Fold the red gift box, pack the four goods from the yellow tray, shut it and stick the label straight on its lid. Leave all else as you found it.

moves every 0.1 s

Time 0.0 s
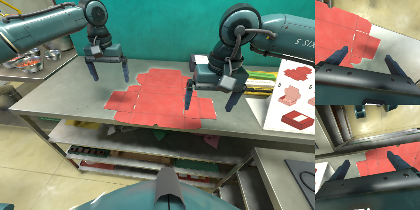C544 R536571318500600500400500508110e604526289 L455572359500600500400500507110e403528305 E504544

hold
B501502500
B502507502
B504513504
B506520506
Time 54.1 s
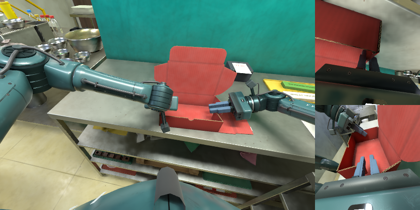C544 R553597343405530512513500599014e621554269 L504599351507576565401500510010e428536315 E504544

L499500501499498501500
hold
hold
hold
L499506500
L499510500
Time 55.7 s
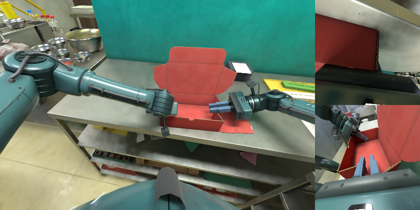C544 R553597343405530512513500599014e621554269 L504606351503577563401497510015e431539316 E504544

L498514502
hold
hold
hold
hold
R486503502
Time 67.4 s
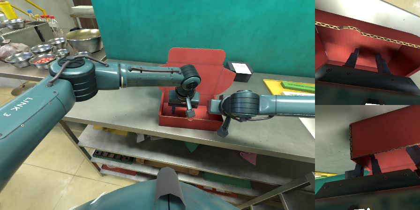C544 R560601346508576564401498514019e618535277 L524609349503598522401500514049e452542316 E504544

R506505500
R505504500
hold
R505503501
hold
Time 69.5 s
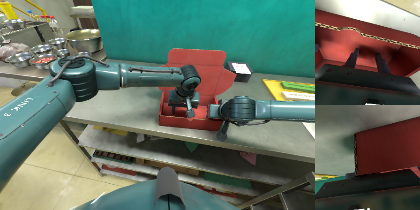C544 R561607345510578562401502514016e617538278 L524609349503597522401500514049e452542316 E504544

R504515503501501497500
R504515504501501497500
hold
R503514504
hold
hold
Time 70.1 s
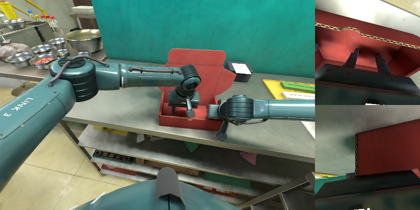C544 R561607345512578561401505514016e616538279 L524609349503597522401500514049e452542316 E504544

R502510504503501501491 L498497497
R501506503503501502500 L495481495
R501502503503501502500 L494466495
R500498502503500502500 L493460495
L493461494e490475499
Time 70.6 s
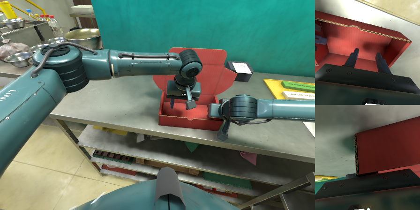C544 R561606344508578562401500514009e617537276 L521595346503598521401500514050e448536315 E504544

R502499502 L494464494
R507499507502501499500 L496472496
R514500514501502500500 L498482498
R520500519501503500500e500496499 L499490499
R524500523501503500500 L500493500
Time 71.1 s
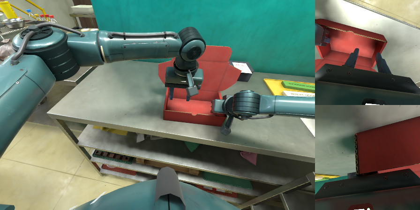C544 R567606351511577563401499517009e618537275 L520583344503598521401500514050e445528315 E504544

R526500525501503499500 L500494501
R526500525500503499500 L501494500
R522500521500502500500 L500496500
R517500516500502500500 L500498500
R510500509
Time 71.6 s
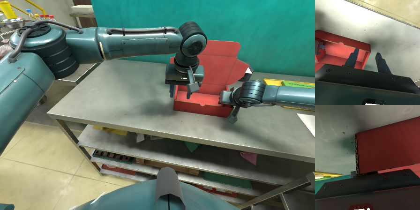C544 R579606361513577562402500521009e618536275 L520581344503598521401500514050e445526315 E504544

hold
hold
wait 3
R500500499
hold
hold
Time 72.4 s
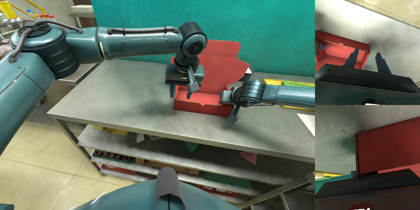C544 R579606361514577562402500521009e618536275 L520581344503598521401500514050e445526315 E504544

hold
R500502500500500500526
R500501499499500500531
R500486497493500501500
R499467495486500503500
R498456494482500504500
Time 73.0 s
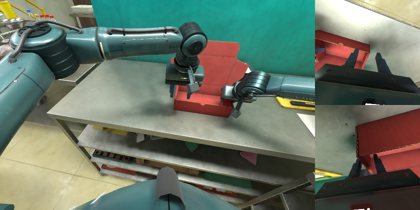C544 R579600360512583554402500522040e618532275 L520581344503598521401500514050e445526315 E504544

R498457491482500504500
R501465479486499503500
R505475465490499502500
R508484454493500501500e518495471
R510489448495501501500e521498463
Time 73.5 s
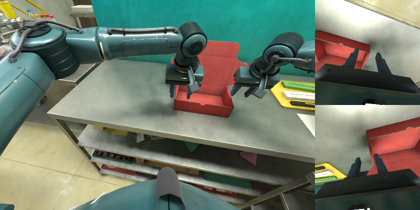C544 R580583347507594534402500521040e621525268 L520581344503598521401500514050e445526315 E504544

R511491446496501501500e521504460
R511491446496500501500e519506458
R510491446496500500500e517510458
R510491446496500500500e514514458
R511491447496500501500
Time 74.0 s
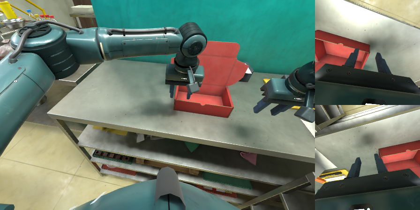C544 R585578318506596528402500521040e630529246 L520581344503598521401500514050e445526315 E504544

R510492449496500501500
R506495467
hold
hold
R501501500
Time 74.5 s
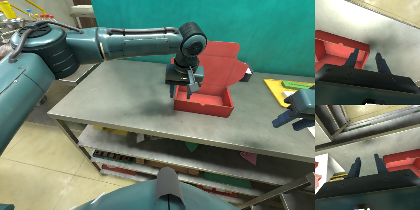C544 R587575304505597525402500521040e632535234 L520581344503598521401500514050e446526315 E504544

hold
R500500500
hold
hold
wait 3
R501499500
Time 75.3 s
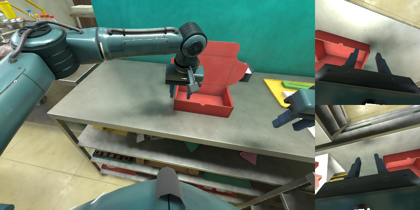C544 R588575304505597525402500521040e632535235 L520581344503598521401500514050e445526315 E504544

hold
R500500500
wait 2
E493500
E473499
E443497
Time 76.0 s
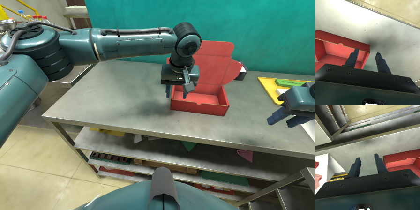C544 R583575309504597525401500516040e632535242 L513581345501598521400500508050e441526312 E500544

E409495
E380494
E359493
E348492
E349492
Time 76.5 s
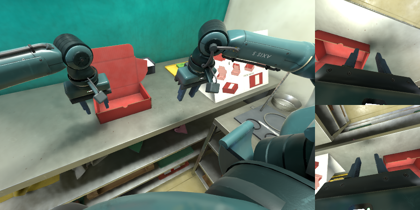C542 R515576345487597522413500451040e595535322 L437582329488598518417500444050e402527258 E462542

E360493
E383494
E415496
E450498
hold
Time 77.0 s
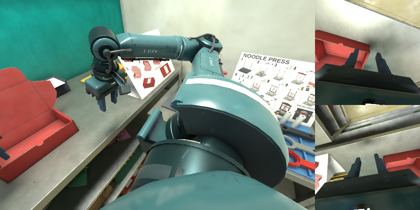C540 R455577338478597513449500414040e535536358 L395582286481598509456500410050e400528206 E432540

hold
hold
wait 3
E502500
E513499
E532499
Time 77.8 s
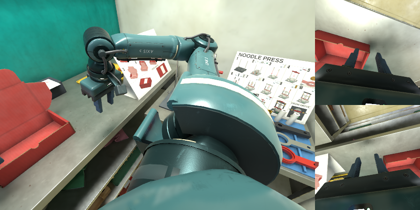C540 R454577337478597513449500414040e535536358 L395582286481598509456500410050e400528206 E432540

E557498
E584497
E610496
E633495
E652495
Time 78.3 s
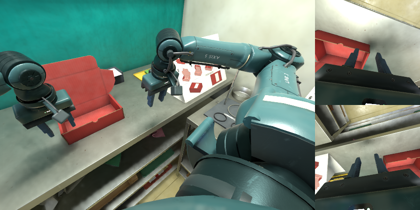C539 R506577345486597521417500444040e587536329 L430583324486598517421500438050e400528250 E458539

E666494
E675494
E679494
E679494
E673494
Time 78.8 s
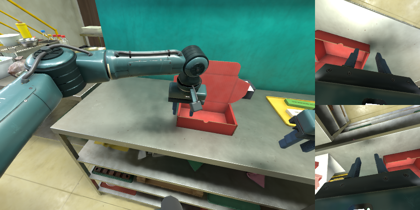C538 R596578292508597524405500533040e632537217 L533583340505598521403500525050e456529319 E510537

E661494
E645495
E624496
E600496
E573497
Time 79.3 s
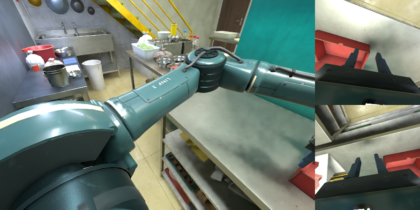C536 R613578206523597512454500589040e588538127 L601584284518598512447500585050e531529322 E554536

E545498
hold
hold
hold
hold
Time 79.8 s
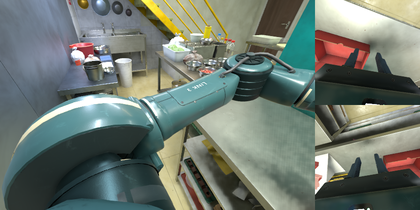C536 R608579188524597508468500595040e571538114 L608584267520598509461500592050e545530316 E563535

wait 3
R500496500e500496500 L500496500e500496500
R500489500e500488500 L500489500e500489500
R500480500e500480500 L500481500e500481500
R500475500e500477500 L500475500e500476500
R500473500e501476501 L500473500e500475500
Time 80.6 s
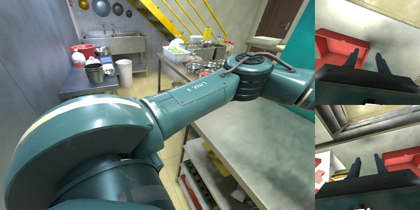C536 R608578188524597508468500595040e571538114 L608584267520598509461500592050e545529316 E563535

R500474500e501476501 L500473500e500475500
R500476500e500476500 L500476500e500476500
R500484500e499479499 L500484500e500480500
R500492500e499488499 L500493500
hold
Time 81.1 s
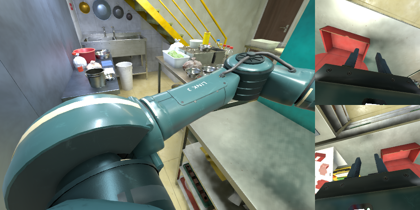C536 R608578188524597508468500595040e571538114 L608584267520598509461500592050e545529316 E563535

hold
R500500500
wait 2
L500500500
L499501498498501501500
L498503495497501501500
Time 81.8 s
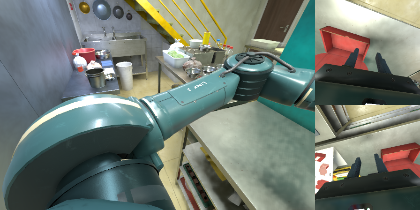C536 R608578188524597508468500595040e571538114 L608584267519598508462500592050e545530316 E563535

L498504493495500501500
L497505490493500501500e500513504
L496506488491501501500e499517506
L495507486490501501500e499520506
L494506485488500501500e498521507
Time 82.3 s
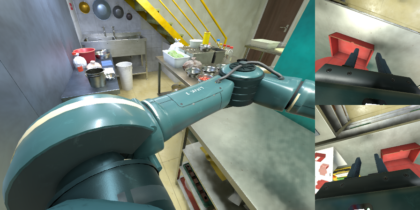C536 R608578188524597508468500595040e571537114 L606587261517598494463512592050e545536318 E563535

L493505484486500501500e497524509
L493505484485499501500e494528510
L493504484484499501500e494530508
L493503486483498502500e491532509
L493501488481497502500e489536508
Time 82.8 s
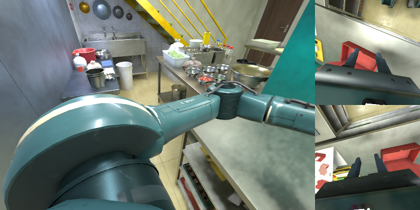C536 R608578188524597508468500595040e571538114 L602589253515593467460536584050e542551323 E563535

R500500500 L494500491480495501500e486539508
L495498494480494501500e483538508
L496497499479493501500e480538508
L497497504479492500500e477539507
L497498510480490500500e473541505
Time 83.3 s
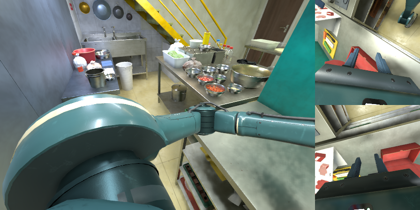C536 R608578188524597508468500595040e571538114 L600588251519576437451563560050e532572327 E563535

L497498516480488500500e469541504
L497499522480487501500e466539503
L497502529481485501500e462537502
L495504535483484500500e459535500
L493507541485483500500e455533499
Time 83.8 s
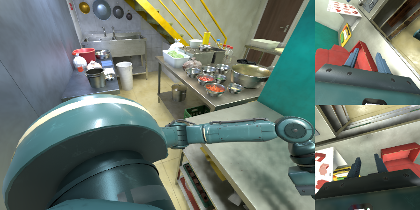C536 R608578188524597508468500595040e571538114 L598588264537551422440577521050e513592329 E563535

L490510545486482501500e453529498
L487513549488481501500e450525497
L482515552490480501500e448520496
L478516555492480502500e446516495
L474517555495480502500e447511495
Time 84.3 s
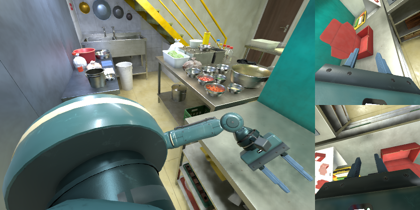C536 R608578188524597508468500595040e571538114 L590595291563536431437576483050e486604327 E563535

L470516554497480502500e447507494
L465514552497481504500e448503493
L460511548494482509500e454500491
L456508542490482515500e461500489
L454506537488481519500e467500487
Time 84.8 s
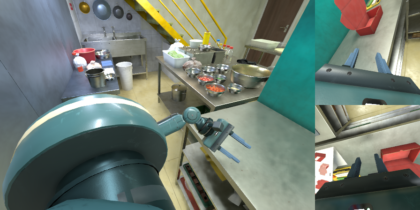C536 R608578188524597508468500595040e571538114 L570601318578541453439564454050e460606323 E563535

L451506533487481520500e470499486
L449506531487481519500e470497487
L448506529488480519500e471495487
L448504526490479519500e472493488
L447503523491479519500e473492488
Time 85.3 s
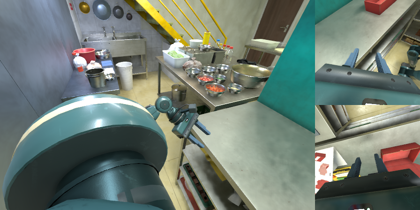C536 R608578188524597508468500595040e571538114 L543604335575560471446531422050e444603316 E563535

L448503521492479518500e475491489
L449501518492479517500
L450499515493478516500
L451498513494479516500
L454498509494480515500e479487491
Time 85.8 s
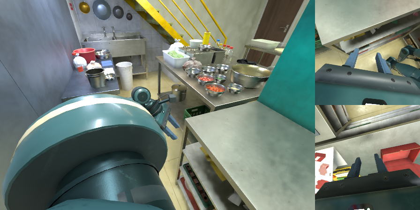C536 R608578188524597508468500595040e571538114 L519604344563577489472509405050e431598310 E563535

L458498504493481512500e479485490
L464498498492483510500e479486489
L469498495492486508500e482486490
L473497495493488507500e483486491
L477497495493490506500e485486492
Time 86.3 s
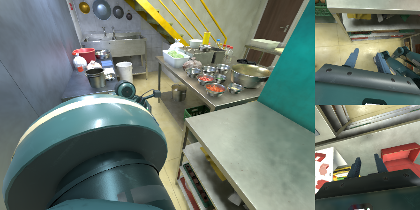C536 R608578188524597508468500595040e571538114 L497602345548587496504493400050e420590305 E563535

L481497495494491505500e488487493
L484497496496492505500e490489494
L487498496497494504500e492491495
L490498497497495503500e494493497
L493498498498496502500e495495498
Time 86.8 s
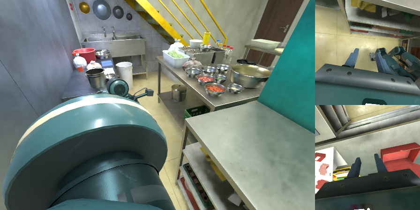C536 R608579188524597508468500595040e571538114 L490601343543590495517487402050e415585302 E563535

L496499499
hold
L499500500
hold
hold
R493498520499499501500
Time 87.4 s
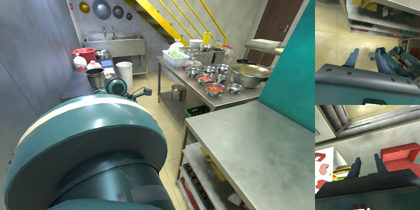C536 R608578188524597508468500595040e571538114 L488600342541591495520486403050e415584301 E563535

R487495540499498502500
R484494550499497503500
R483495548499498503500
R483495547499498503500e529471545
R483494548499497503500e525472548
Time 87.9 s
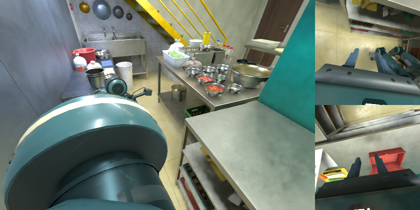C536 R601576211519598507465501594040e588524133 L488600342541591495520486403050e415584301 E563535

R483494549499497503500e522476550
R483495548499497504500e518480551
R484495547499497504500
R483494548499497503500
R483494549500497503500
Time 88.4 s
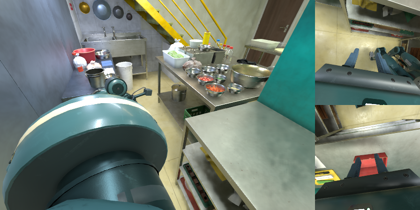C536 R592573237513599504460501592040e597513161 L488600342541591495520486403050e414584301 E563535

R483494548500497503500
R483495548499497503500e500491551
R484495544499497503500e496492547
R490497528
hold
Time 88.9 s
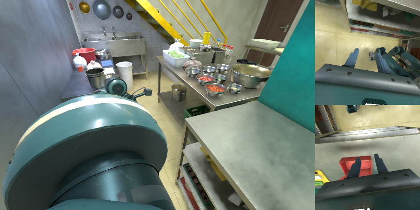C536 R585570259508600503456501590040e597509185 L488600342541591495520486403050e415584301 E563535

hold
hold
R500500500
hold
B500499497
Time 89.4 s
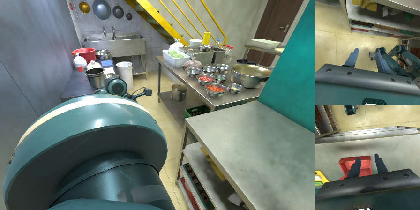C536 R585570259508600504456500590040e597509185 L488600342541591495520486403050e415584301 E563535

B502497487
B504494472
B505491457
B506489445
B508487436
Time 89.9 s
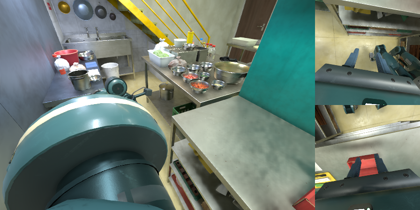C536 R585570259508600504456500590040e597509182 L488600342541591495520486403050e417584303 E563535

B509485429
B509484425
B508484425
B508485429
B507486437
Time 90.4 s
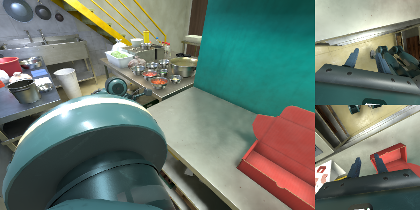C536 R585570259508600504456500590040e597509185 L488600342541591495520486403050e414584302 E563535

B507488445
B505491456
B504494470
B502497486
B501499491
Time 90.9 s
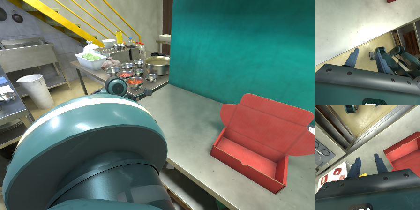C536 R585570259508600504456500590040e597509185 L488600342541591495520486403050e414584302 E563535

B503499485
B507497470
B510495455
B512493442
B514492433
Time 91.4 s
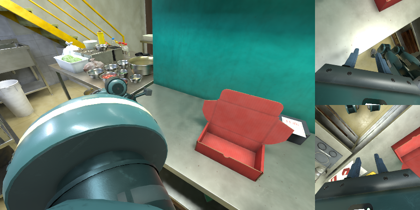C536 R585570259508600504456500590040e597509185 L488600342542591495520486403050e415584301 E563535

B515491428
B515491426
R500500500 B515491427
B515492430
B514493436
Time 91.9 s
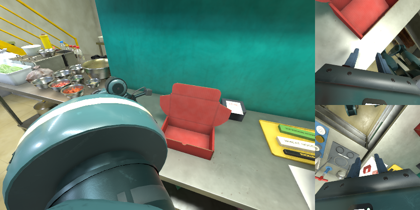C536 R585570259508600504456500590040e598509185 L488600342541591495520486403050e415584302 E563535

B511494446
B508495458
B506497472
B503498486
B502500491
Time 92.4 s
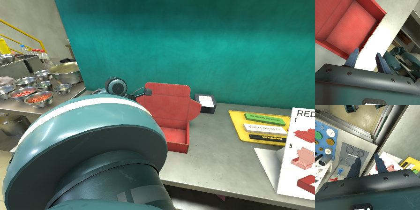C536 R585570260508600504456500590040e597509185 L488600342541591495520486403050e414584301 E563535

B504500483
B507501468
B511500454
B514500442
B516500433
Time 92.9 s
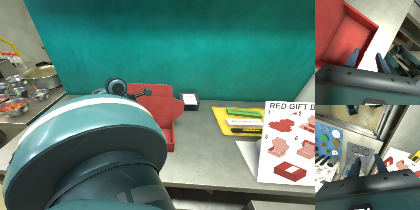C536 R585570259508600504456500590040e598509185 L488600342542591495520486403050e415584301 E563535

B517501428
B517500425
B517500427
B516500430
B514500439
